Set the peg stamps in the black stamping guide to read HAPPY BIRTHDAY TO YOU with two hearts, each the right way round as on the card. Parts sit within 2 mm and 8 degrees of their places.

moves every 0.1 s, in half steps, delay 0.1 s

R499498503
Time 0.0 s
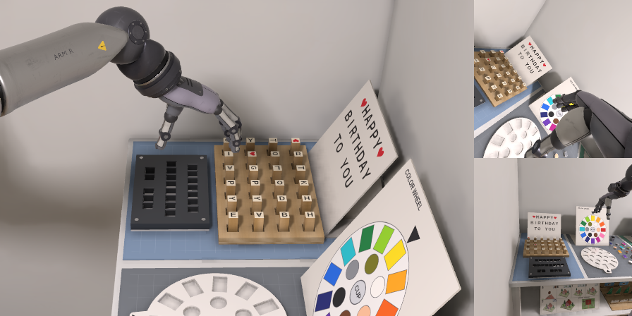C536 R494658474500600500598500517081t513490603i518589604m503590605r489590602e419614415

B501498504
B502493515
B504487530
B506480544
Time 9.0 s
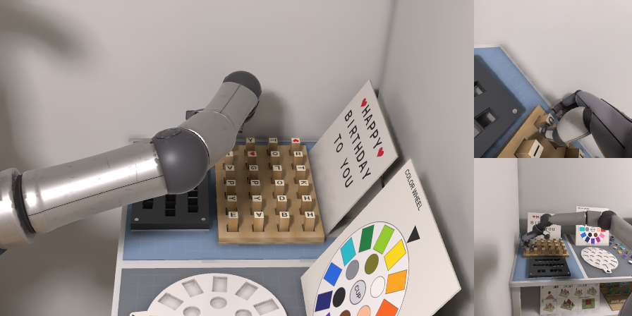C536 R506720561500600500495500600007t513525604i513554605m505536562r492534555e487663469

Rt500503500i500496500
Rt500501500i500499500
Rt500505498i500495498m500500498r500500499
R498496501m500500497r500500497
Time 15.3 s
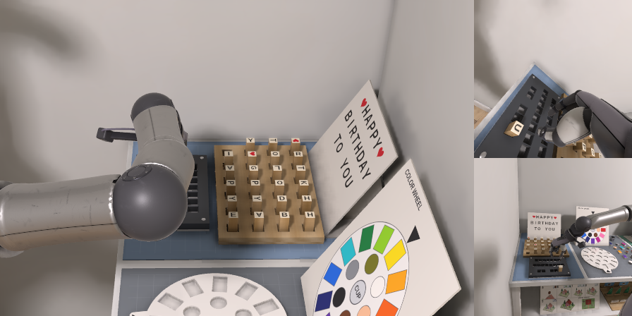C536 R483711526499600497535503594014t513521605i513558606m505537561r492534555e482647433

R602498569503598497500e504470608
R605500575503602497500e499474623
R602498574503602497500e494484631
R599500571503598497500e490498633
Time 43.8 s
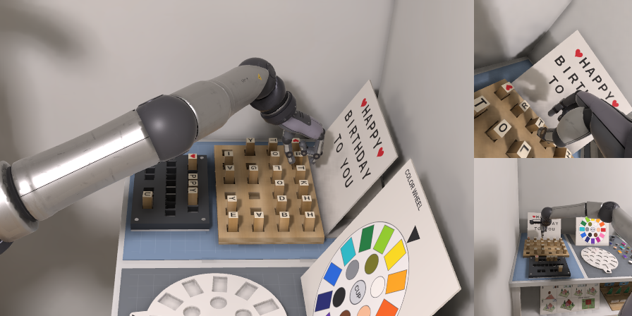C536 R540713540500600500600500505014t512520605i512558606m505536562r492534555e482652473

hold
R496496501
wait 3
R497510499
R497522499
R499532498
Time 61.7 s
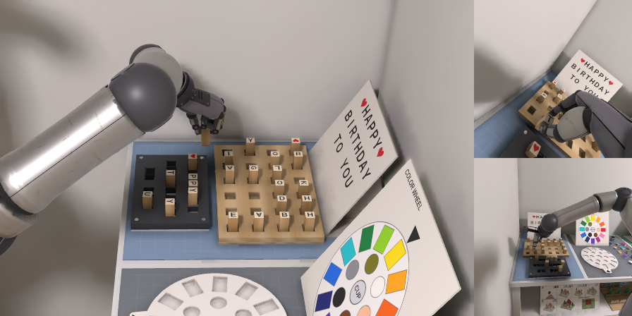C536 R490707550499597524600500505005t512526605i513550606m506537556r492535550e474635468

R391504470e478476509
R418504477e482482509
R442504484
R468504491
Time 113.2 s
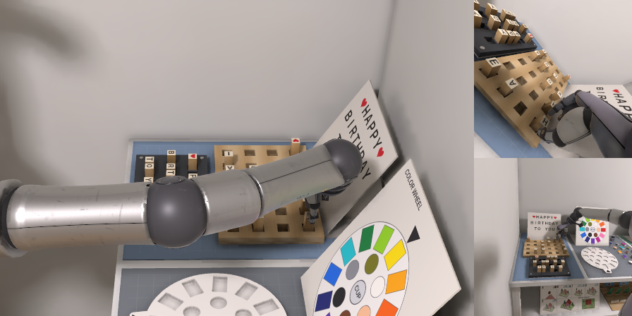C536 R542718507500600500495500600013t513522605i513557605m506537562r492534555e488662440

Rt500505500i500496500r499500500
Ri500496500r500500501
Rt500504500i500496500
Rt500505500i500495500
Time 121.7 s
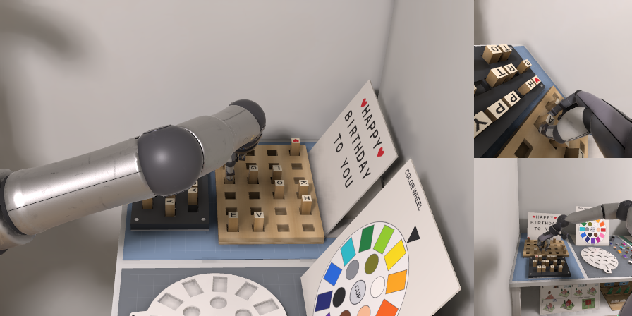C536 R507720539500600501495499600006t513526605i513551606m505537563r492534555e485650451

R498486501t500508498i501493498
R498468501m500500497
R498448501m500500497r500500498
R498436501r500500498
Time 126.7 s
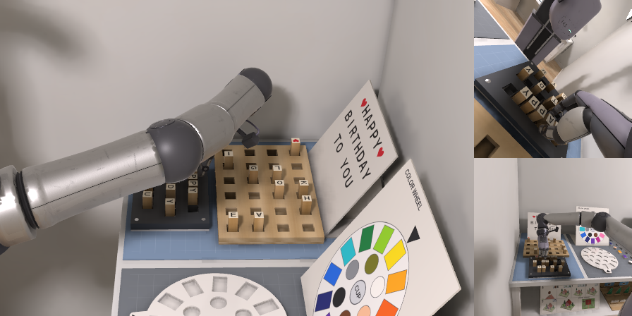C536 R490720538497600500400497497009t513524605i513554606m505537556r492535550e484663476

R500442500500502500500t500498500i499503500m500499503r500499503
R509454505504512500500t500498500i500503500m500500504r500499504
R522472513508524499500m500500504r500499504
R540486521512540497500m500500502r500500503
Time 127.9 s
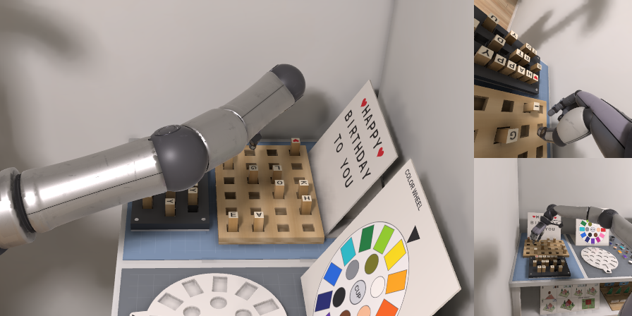C536 R518711552519596518434499576014t512521605i513558606m506536562r492534556e486660467

R581500548511582474500
R571504543508572477500
R560508537506560478500
R545510527504546483500
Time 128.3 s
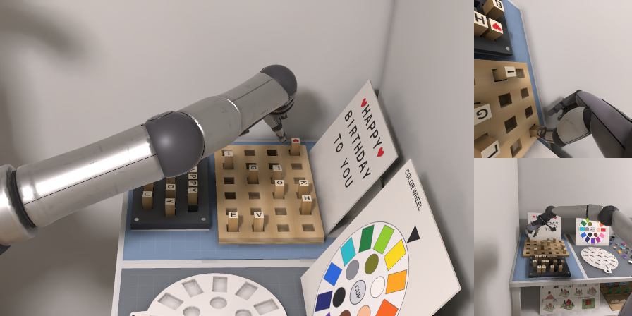C536 R533711559539592509477500597014t512521605i513558606m506536563r492534556e483655473

R530508521501532487500
R516504513501518491500
hold
hold
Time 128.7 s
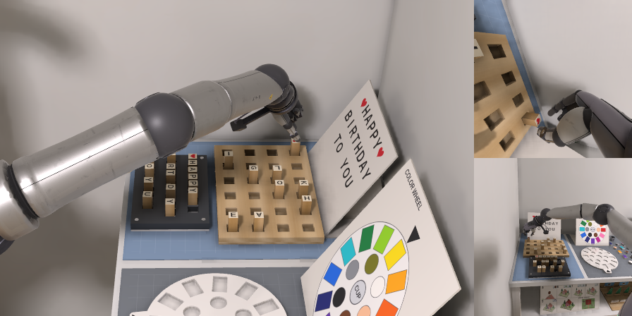C536 R539713562546589502495500600014t512521605i513558606m506536563r492534556e481655479

hold
R497498499
hold
R497504499
R497516499
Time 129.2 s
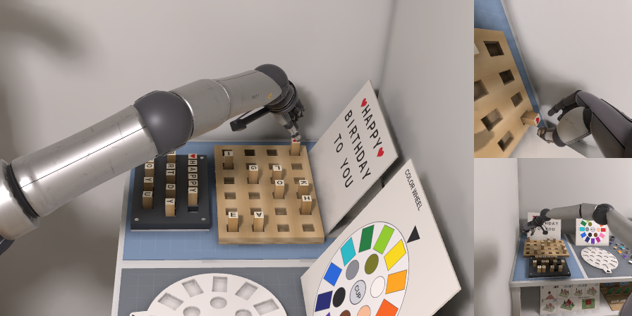C536 R539713562547588502495500600014t512521605i513558606m506536563r492534556e481654479

R497526499
R498532501
R498530501t500504499i500495499
R498524501t501507498i501492498m500500498r500500498
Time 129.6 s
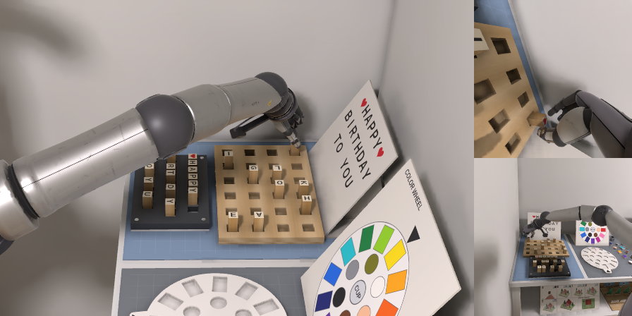C536 R539718562547588502495500600013t512521605i513557606m506536563r492534556e481657480

R497514499t500505500i500494500m499500500r500499500
Ri500496500r500500501
Rt500498500i500501500m500500501r500500501
Rt501502499i501497498m500500499r500501499
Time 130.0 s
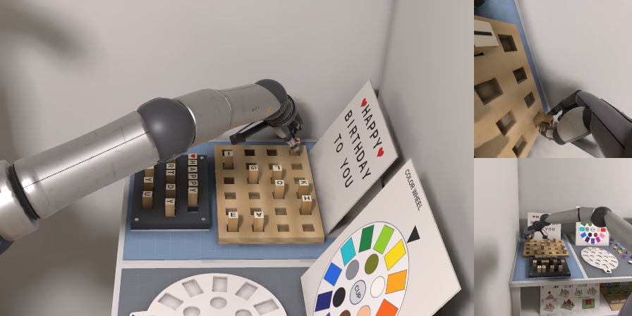C536 R539720562547588502495500600006t512525604i513552605m505536562r492534556e481658480

R498492501t501503499m500500497r500500497
R498478501t500505499i500496499
R498458501m500500497r500500498
R496440501m500500497r500500498
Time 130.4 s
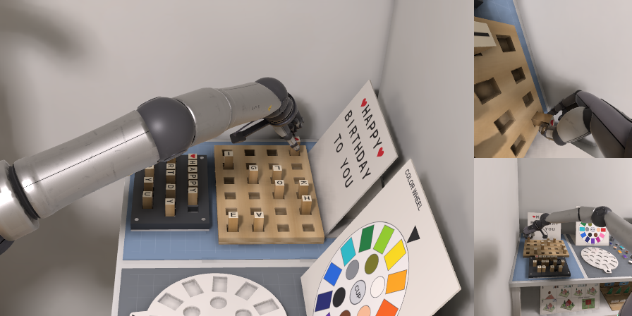C536 R539718562547588502495500600005t513526604i513552605m505536559r492534553e481657480

R491434495500496500500i500496499r500500498
R485440489500488500500m500500498r500500498
R472458472500476500500m500501498r500501498e515480445
R457476457500460500500e525494417
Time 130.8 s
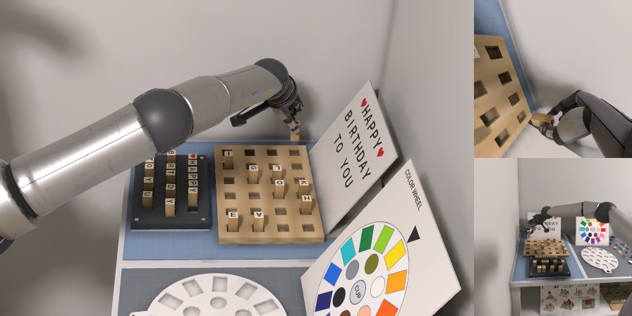C536 R537708561547588505489500599005t513526604i513551605m505537557r492534551e481652475

R440490440500444500500
R426494426500430500500
R415496415500420500500
R407496406500412500500
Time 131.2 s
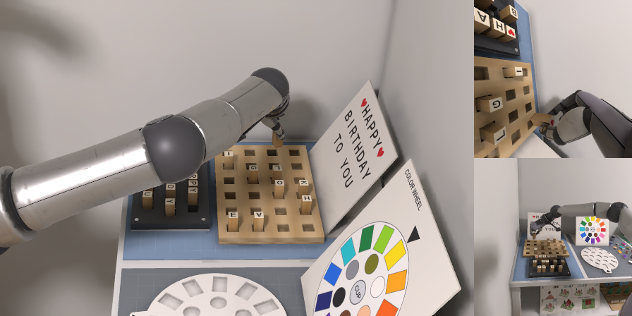C536 R525707549542588522453500588006t512526604i513551605m505537556r492535550e486654456

R403498401500406500500
R400498400500404500500
R404500403499404503500
R408500407499408503500
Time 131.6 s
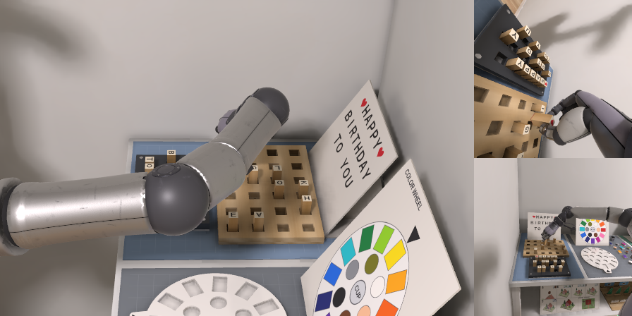C536 R508707533525588541414501550006t512526604i513551605m505537556r492535550e487659440

R416502417499416503500
R426502426498426501500
R441504442498442501500
R455504457498458501500
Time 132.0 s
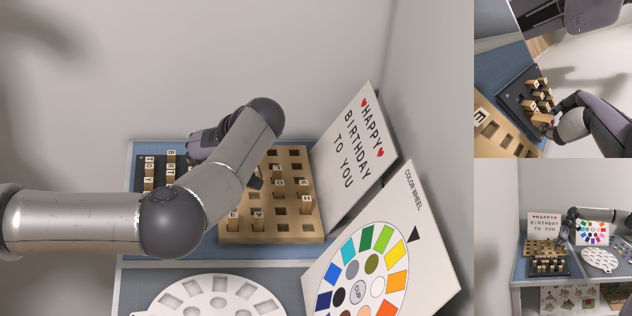C536 R495707520504588547400501507006t512526604i513551605m505537556r492535550e486661434

R473504474498472501500
R487502488
hold
R496500500
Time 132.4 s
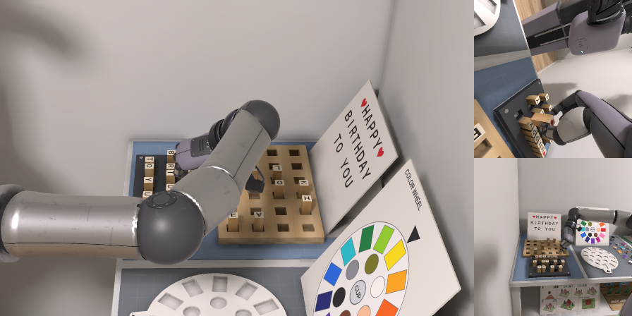C536 R492708516498588547400501495006t512526604i513551605m505537556r492535550e486662433

hold
hold
R498510501498502501500
R496522501497502499500
R497536503
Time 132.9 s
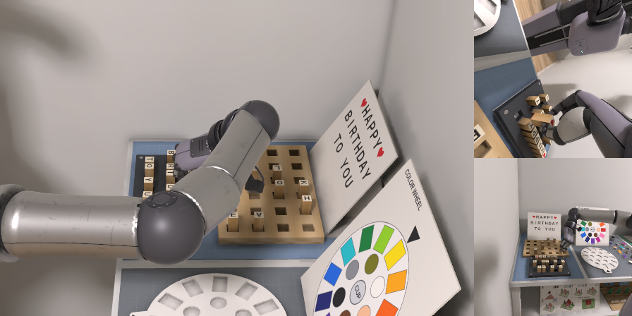C536 R491709516498589546400500496006t512526604i513551605m505537556r492535550e486662433

R497544503497502499500
R498540501e503516503
R498532501e503514501
R498522501e502512499
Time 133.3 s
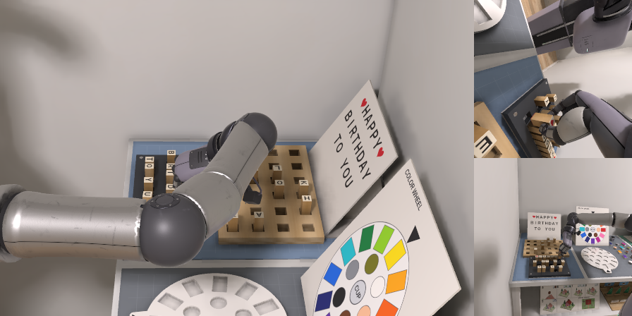C536 R491716516499589545400501496006t512526604i513551605m505537556r492535550e487664434

R498518501e503510501
R498516501
R498516501
R498514501
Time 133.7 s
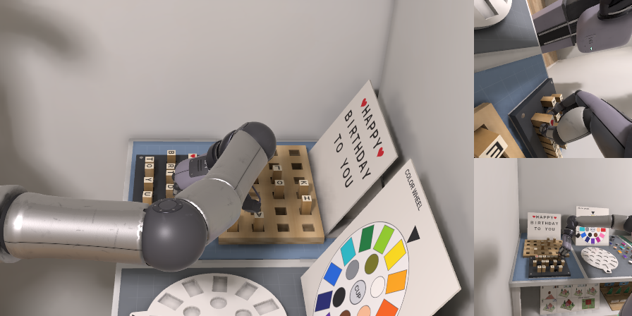C536 R491719516499589545400501497006t512526604i513551605m505537556r492535550e487666434

R498510501
hold
hold
hold
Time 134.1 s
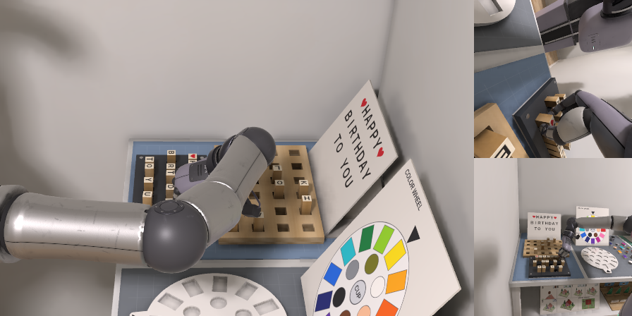C536 R491721517499589545400501497006t512526604i513551605m505537556r492535550e487666434

Rt500503499i500497499
Rt500501500i500499500
Rt500499500i500501500
R498494501
R498482501
R498466501
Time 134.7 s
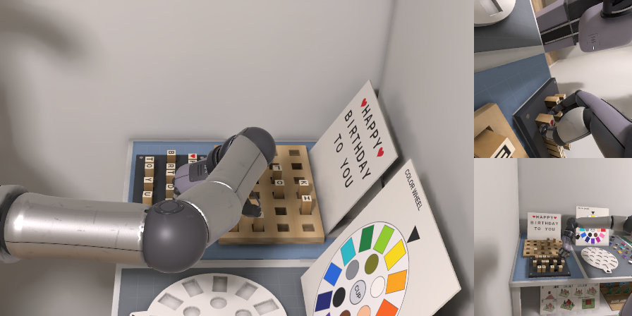C536 R491720517499589545400501497008t512525604i513553605m505537556r492535550e487666434

R498450501
R499444503499502498500t500498500i500502500
R502454510496512500500
R505472519494524500500t500498500i500502500
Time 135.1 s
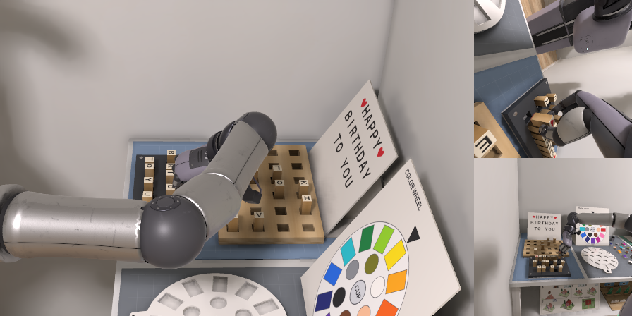C536 R491712517501590544400501499009t512524604i513554605m505537556r492535550e487663433

R511486532488540503500t500498500i499503500m500500502r500499503
R514494542484552504500m500501503r500499504
R519496553481566505500i500503501m500499505r500499504
R522498560480576508500t500499501r500500503
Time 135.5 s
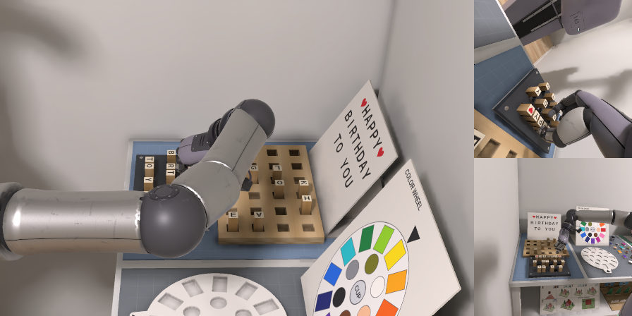C536 R494710523510593535404500527013t512522604i513557605m505538558r492534553e487660436

R525498568478584511500m500499503
R528496571479588513500m500500502
R530496572481590516500e497472553
R530496570484590519500e495472558
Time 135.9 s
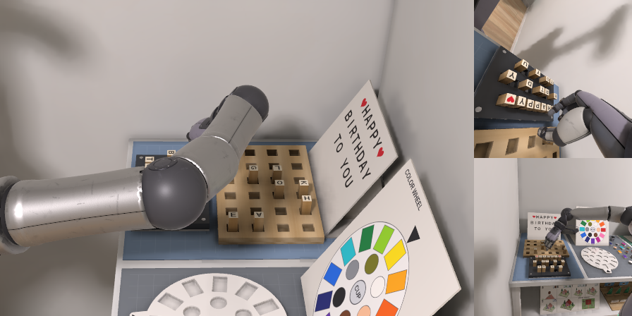C536 R500710534516598515430501571014t512521605i513558606m505536562r492534555e487654445

R530498566487586522500
R529500562491582521500
R526504554493572520500
R521508548496562517500
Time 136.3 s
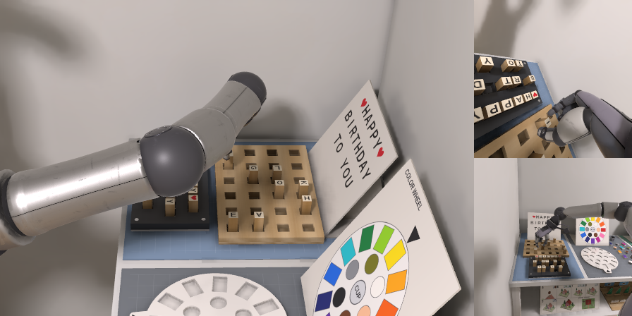C536 R505711545506600502472500596014t512521605i513558606m505537562r492534555e485650455

R516510535499546513500
R510510524501532508500
R505506513501518504500
hold
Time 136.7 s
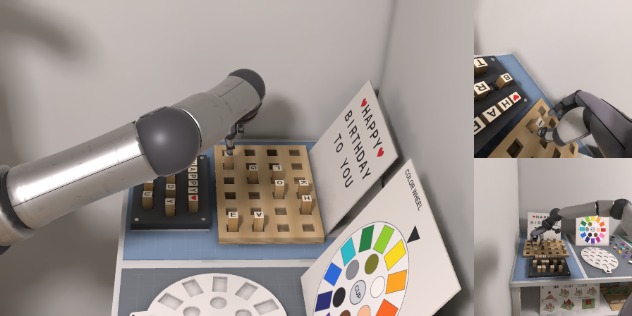C536 R507713550500600500494500600014t512521605i513558606m505537562r492534555e484648460

hold
hold
R496510500
R496522500
R496532500
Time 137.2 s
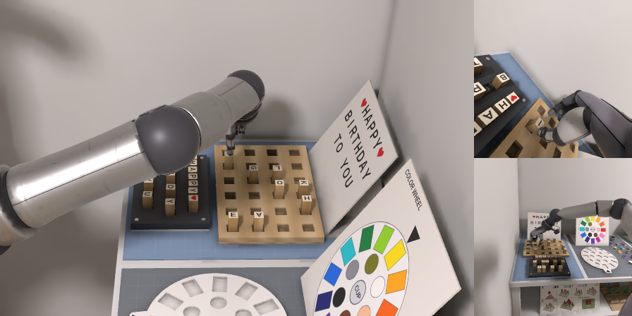C536 R507714550500600501495499600014t512521605i513558606m505537562r492534555e484649461

R498534501t501502499i500498499
R498528501t501507499i500494499m500500499r500500499
R498520501t501504500i500496500m500500501r500500501
Rt500504500i500496500
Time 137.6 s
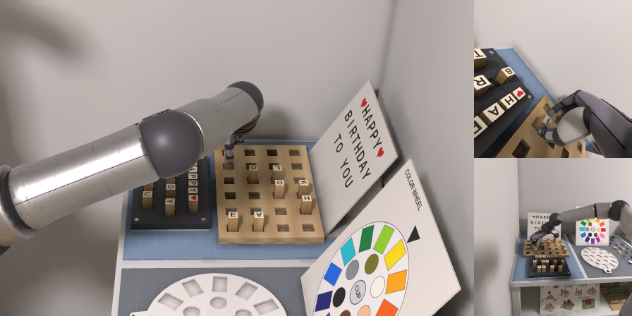C536 R507719550500600501495499600009t513525604i513555605m505537561r492534555e485651461

Rt500503500i500496500m500500501r500500501
Rt500504500i500495500
Rt500501500i500499500
Rt500505498i500496498m500500498r500500498
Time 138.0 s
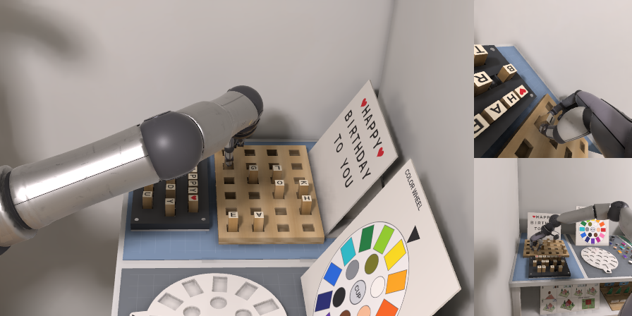C536 R507720550500600501495499600005t513526605i513552606m505536563r492534556e485651461

R498496501i501495498m500500497
R498486501t501507498i501494498r500500497
R498470501i501494499m500500497
R498450501m500500497r500500498
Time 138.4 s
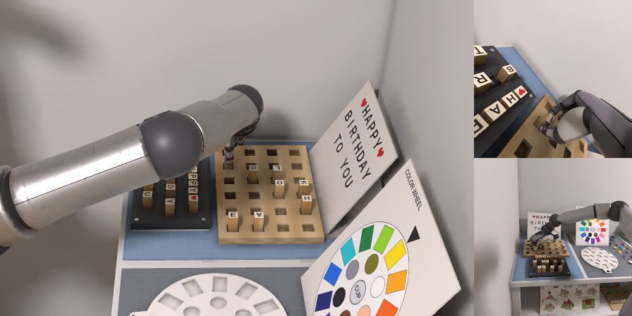C536 R507718550500600501495499600004t513527604i513552605m505537560r492534553e484650461

R496436501498498501500t500506499r500500498
R491436499498492501500m500500498r500500498
R487448499500484500500
R480466497500468500500
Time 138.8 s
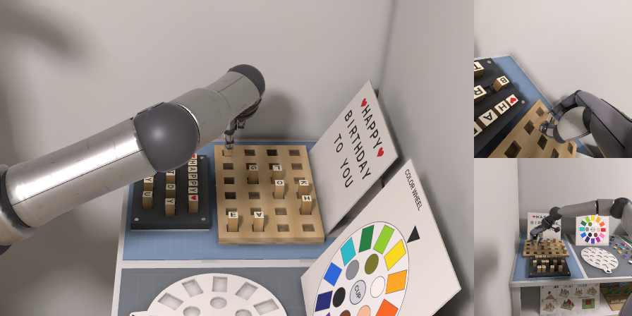C536 R506708550500600500491500600005t512527605i513552605m505537557r492534551e483647460

R470484495500454500500m500500499r500501499
R461494494500436500500
R454498492500426500500
R447498491500416500500
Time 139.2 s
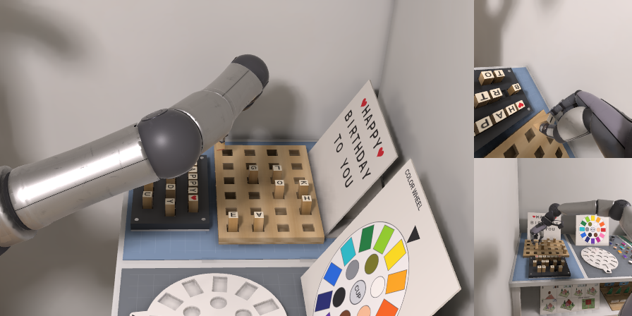C536 R500707548500600500458500591004t512527605i513552605m505537556r492535550e485651461

R442500490500410500500
R442498490500406500500
R441498491500404500500e496528551
R443498492500408500500
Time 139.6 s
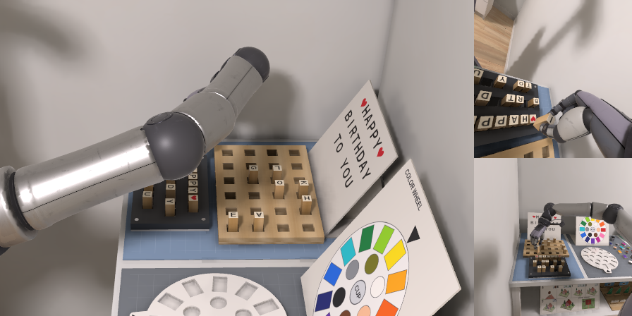C536 R491706547500600500417500555004t512527605i513552605m505537556r492535550e485655468

R447500491501414502500
R453502490501424502500
R460504492500434500500
R468504495500450500500
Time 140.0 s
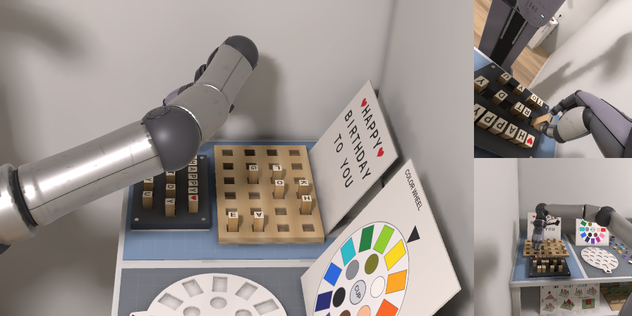C536 R483707545499600501401499510004t512527605i513552605m505537556r492535550e483658476

R477502496500466500500
R487500499498482501500
hold
hold
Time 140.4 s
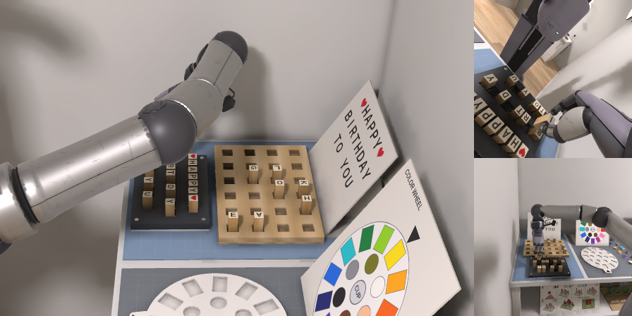C536 R480707545499600500400499495004t512527605i513552605m505537556r492535550e482658479

hold
R497510499500502500500
R497522499501504502500
R499538498499504503500
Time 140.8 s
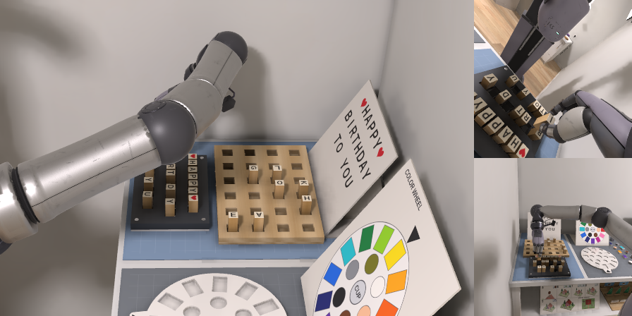C536 R480709545499600500400499496004t512527605i513552605m505537556r492535550e482659479

R499544498499504503500
R500540500
R498530501
R497522499
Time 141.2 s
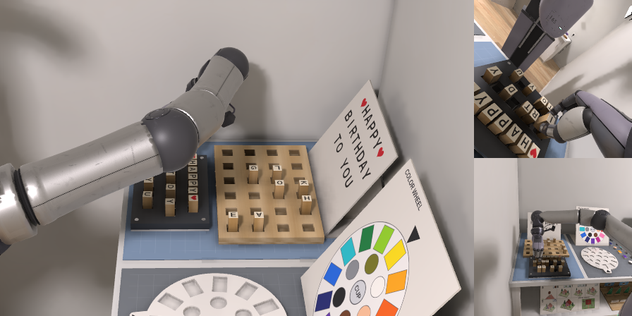C536 R480716545497600500400497498004t512527605i513552605m505537556r492535550e483662479

R497518499
R497516499
R498516501
R498514501
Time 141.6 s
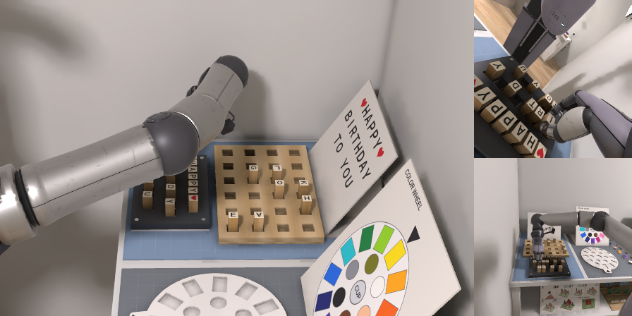C536 R480719544497600500400497498004t512527605i513552605m505537556r492535550e483664479

R498510501
R498506501
hold
hold
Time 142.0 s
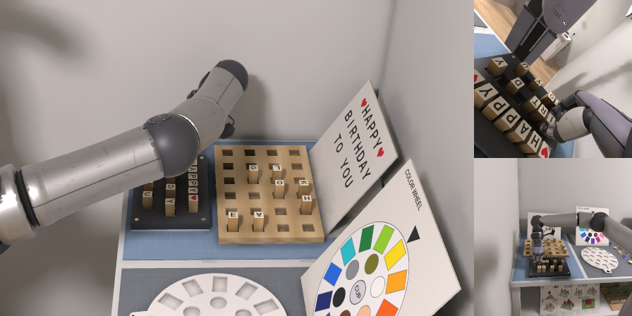C536 R480721545497600500400497498004t512527605i513552605m505537556r492535550e483664480

R497498499t501505499i500495499
Rt500502500i500498500
Rt500499500i500501500
R498496501t500498500i500502500
R498484501t500497500i500504500
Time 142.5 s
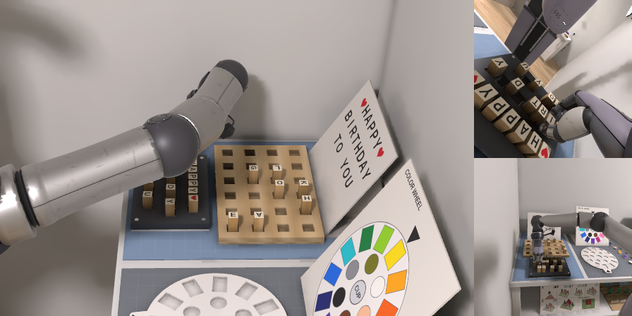C536 R480721544497600500400497498007t512526605i513553606m505537556r492535550e483664479

R498468501t500497500
R498450501i500502500m500500501r500500501
R503442497500504500500t501497500i500502500m500501503r500499503
R518452491500516500500r500499504
